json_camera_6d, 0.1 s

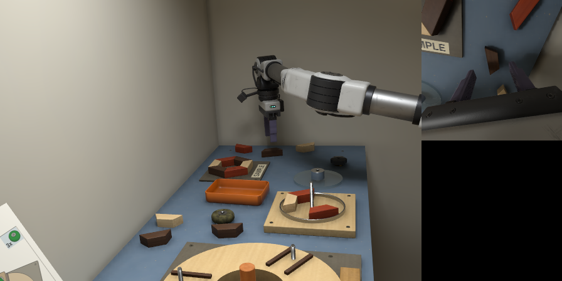R 195 -17 1440, 9 96 28, -9 -27 96, 65. Camera 467, -9 -96 -27
{"arm": {"position": [0.195, -0.017, 1.440], "rotation": [-0.991, 0.117, -0.064, -0.093, -0.267, 0.959], "gripper": 0.065}}

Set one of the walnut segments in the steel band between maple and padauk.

{"arm": {"position": [0.196, -0.013, 1.442], "rotation": [-0.996, 0.055, -0.072, -0.085, -0.272, 0.959], "gripper": 0.061}}
